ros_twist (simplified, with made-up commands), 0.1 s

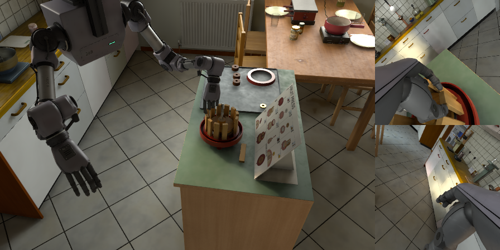R 592 -425 1182, 0 0 -100, 100 0 0, 96, tips 15 -12 123, 26 105 124, 5 106 125, -16 106 122, -40 102 103. L 480 289 956, 3 -1 -100, -51 86 -2, 16, tips 15 -25 125, 22 -70 126, 5 -44 66, -12 -42 58, -28 -39 53. Base. Camera 1247 -609 1929, -53 52 -67, 72 70 -3

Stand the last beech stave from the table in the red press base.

right_twist: {linear: {x: 0.000, y: 0.000, z: 0.000}, angular: {x: 0.00, y: 0.00, z: 0.00}}
right_gripper: {position: 0.096}
right_thumb: {thumb_x: 0.000, thumb_y: 0.000, thumb_z: 0.000}
right_index: {index_x: 0.000, index_y: 0.000, index_z: 0.000}
right_middle: {middle_x: 0.000, middle_y: 0.000, middle_z: 0.000}
right_ring: {ring_x: 0.000, ring_y: 0.000, ring_z: 0.000}
right_little: {little_x: 0.000, little_y: 0.000, little_z: 0.000}
left_twist: {linear: {x: 0.018, y: 0.031, z: 0.157}, angular: {x: 0.00, y: 0.00, z: 0.00}}
left_gripper: {position: 0.021}
left_thumb: {thumb_x: 0.000, thumb_y: 0.000, thumb_z: 0.000}
left_index: {index_x: 0.000, index_y: 0.000, index_z: 0.000}
left_middle: {middle_x: 0.000, middle_y: 0.001, middle_z: 0.014}
left_ring: {ring_x: 0.000, ring_y: 0.001, ring_z: 0.014}
left_little: {little_x: 0.000, little_y: 0.000, little_z: 0.000}
cmd_vel: {linear: {x: 0.000, y: 0.000}, angular: {z: 0.00}}
